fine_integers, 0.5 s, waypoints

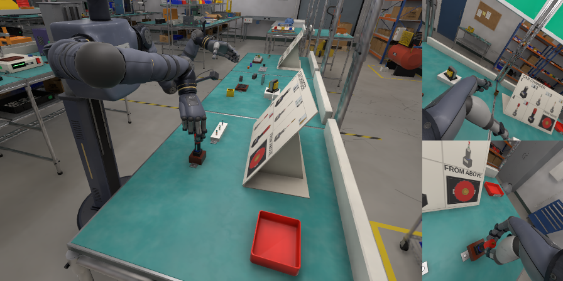R 474 -212 896, 0 0 -100, 55 -84 0, 14, tips 15 31 125, 24 60 126, 6 61 126, -10 40 66, -21 39 59. L 473 307 1046, 40 -83 -40, -91 -42 -2, 96, tips 15 12 123, 21 -106 124, 4 -106 125, -13 -107 122, -28 -104 102. Base. Camera 654 -863 1284, -17 84 -51, 98 22 3
47423,-21165,89568,-30102,-8937,25,1431,1513,3097,12464,2378,5987,12581,620,6068,12569,-1008,4009,6589,-2138,3899,5939,47263,30695,104618,18717,-12153,12528,9600,1501,1195,12309,2112,-10563,12424,397,-10617,12530,-1257,-10691,12154,-2815,-10436,10223,0,0,0

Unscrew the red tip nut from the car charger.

47428,-21223,89513,-22322,-22064,103,0,1661,4678,12010,2285,5426,12316,619,5326,12229,-1005,4005,6062,-2040,4006,5421,47252,30681,104617,18716,-12153,12528,9600,1500,1195,12309,2112,-10563,12425,397,-10616,12531,-1257,-10691,12154,-2815,-10435,10223,1,1,4
